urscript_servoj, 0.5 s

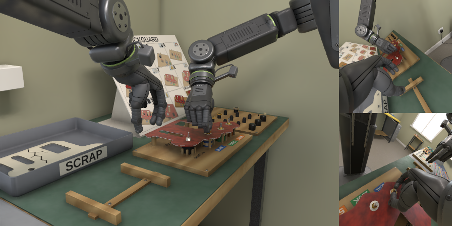R joints 79 21 -108 75 128 -66 -84, 438 -27 35, -14 -8 -99, -59 80 2, 4, tips 14 26 90, 16 49 92, 5 37 56, -8 35 50, -18 34 45. L joints 82 73 -104 129 84 -39 -14, 383 178 108, 0 0 -100, -38 92 0, 40, tips 13 -13 104, 20 -66 105, 6 -65 105, -8 -34 56, -18 -33 50. Torso joints 792. Base. Camera -68 461 273, 78 -57 -26, -59 -81 1
servoj([1.3778, 0.3616, -1.8808, 1.3148, 2.2315, -1.1547, -1.4677]) # right
rq_move(242) # right
set_thumb([0.014, 0.026, 0.090]) # right
set_index([0.016, 0.049, 0.092]) # right
set_middle([0.005, 0.037, 0.056]) # right
set_ring([-0.008, 0.035, 0.050]) # right
set_little([-0.018, 0.034, 0.045]) # right
servoj([1.4390, 1.2725, -1.8124, 2.2518, 1.4574, -0.6800, -0.2486]) # left
rq_move(129) # left
set_thumb([0.013, -0.013, 0.104]) # left
set_index([0.020, -0.066, 0.105]) # left
set_middle([0.006, -0.065, 0.105]) # left
set_ring([-0.008, -0.034, 0.056]) # left
set_little([-0.018, -0.033, 0.050]) # left
set_torso([0.792])
set_base([0.000, 0.000, 0.0000])

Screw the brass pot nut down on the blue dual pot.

servoj([1.3771, 0.3661, -1.8796, 1.3195, 2.2311, -1.1500, -1.4630]) # right
rq_move(214) # right
set_thumb([0.014, 0.021, 0.090]) # right
set_index([0.015, 0.056, 0.092]) # right
set_middle([0.005, 0.037, 0.061]) # right
set_ring([-0.008, 0.035, 0.052]) # right
set_little([-0.018, 0.034, 0.046]) # right
rq_move(130) # left
set_index([0.020, -0.065, 0.105]) # left
set_middle([0.005, -0.066, 0.105]) # left
set_ring([-0.009, -0.034, 0.056]) # left
set_little([-0.017, -0.033, 0.050]) # left
